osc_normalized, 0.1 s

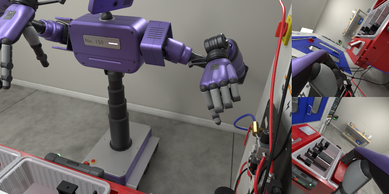R 763 38 1325, 0 0 -100, 100 0 0, 168, tips 26 -18 216, 37 182 218, 7 183 219, -22 184 213, -49 181 180. L 572 767 1157, 35 37 -86, -94 12 -33, 0, tips 37 -77 141, 30 -82 217, 11 -76 130, -17 -70 116, -39 -68 105. Camera 1326 747 1680, -80 -30 -52, -36 93 0

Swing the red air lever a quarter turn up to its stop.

[0.000, 0.000, 0.000, 0.000, 0.000, 0.000, -1.00, 0.000, 0.000, 0.000, 0.000, 0.000, 0.000, 0.000, 0.000, 0.000, 0.000, 0.000, 0.000, 0.000, 0.000, 0.000, 0.050, 0.019, -0.065, 0.072, -0.074, -0.008, 1.00, 0.000, 0.000, 0.000, 0.000, 0.000, 0.000, 0.000, 0.000, 0.000, 0.000, 0.000, 0.000, 0.000, 0.000, 0.000]
